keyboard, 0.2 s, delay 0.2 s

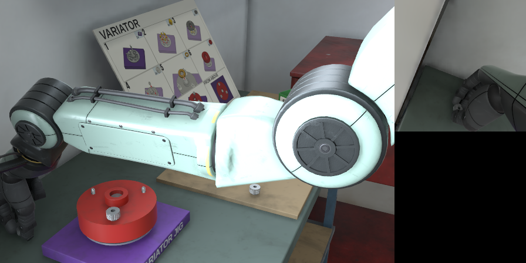R -284 458 607, 0 100 0, -67 0 74, 10, tips 19 41 149, 31 69 149, 8 71 149, -13 49 73. Camera 1278, 0 43 90, 100 0 0

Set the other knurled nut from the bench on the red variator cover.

> r8 x10 ring 0 0 -2
